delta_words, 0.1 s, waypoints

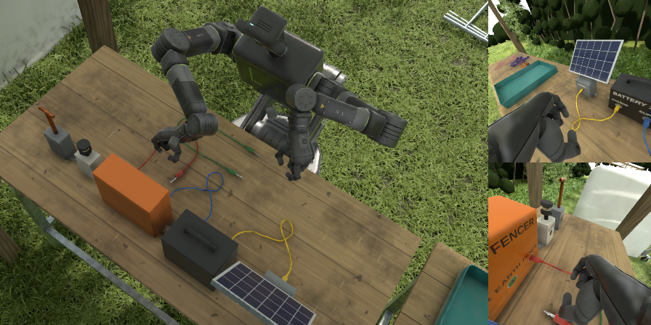R -172 1432 864, -17 94 -29, -78 6 62, 15, tips 17 26 106, 17 68 107, 6 44 74, -10 40 66, -22 39 59. L 188 1280 736, -33 93 -16, -44 0 90, 15, tips 17 -26 106, 17 -68 108, 7 -43 74, -10 -40 66, -22 -39 60. Base. Camera 1527, 5 86 51, 100 -6 0

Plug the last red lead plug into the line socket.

R right 25 down 9 away 7 cw 1 tipleft 2 close 1t499499500i500501500m500500500r500500500l500500500 L left 1 tipaway 0 open 1t499501500i500500500m500499499r500500499l500501499 B500500500
